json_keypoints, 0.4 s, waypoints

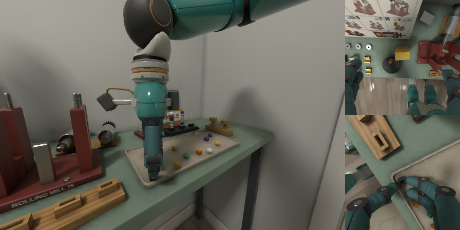R 352 -134 815, 0 0 -100, 91 -41 0, 13, tips 0 -16 146, 12 14 147, -12 14 147. L 509 225 1079, 0 0 -100, 0 -100 0, 126, tips 0 75 145, 12 -74 147, -12 -74 147. Base. Head -34 10. Camera 170 -53 944, 81 -55 -18, -56 -83 0
{"right": {"points": [351.7, -133.9, 934.9, 336.5, -127.1, 814.9, 366.7, -140.7, 814.9], "thumb": [0.0, -16.0, 145.8], "index": [11.5, 14.1, 146.9], "middle": [-11.5, 14.3, 146.7]}, "left": {"points": [509.1, 225.2, 1199.3, 509.1, 152.1, 1079.3, 509.1, 298.2, 1079.2], "thumb": [0.0, 75.1, 145.4], "index": [11.5, -74.0, 146.6], "middle": [-11.5, -74.0, 146.6]}, "base": [0.0, 0.0, 0.000], "head": [-0.599, 0.183]}

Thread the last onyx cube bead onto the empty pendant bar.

{"right": {"points": [354.7, -134.4, 927.3, 339.6, -127.5, 807.3, 369.8, -141.1, 807.3], "thumb": [0.0, -15.8, 145.8], "index": [11.5, 14.2, 146.9], "middle": [-11.5, 14.4, 146.6]}, "left": {"points": [509.1, 225.3, 1199.2, 509.2, 152.2, 1079.2, 509.2, 298.3, 1079.2]}}
